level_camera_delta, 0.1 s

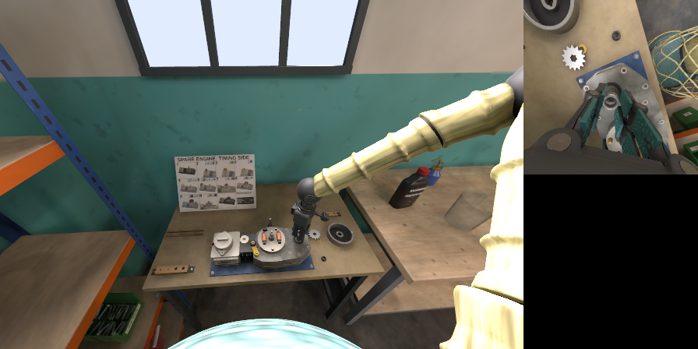R 159 627 425, 0 100 1, -59 1 -81, 24. Camera 1574, 0 61 79, 100 0 0

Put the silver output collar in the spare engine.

R498504500500500500476
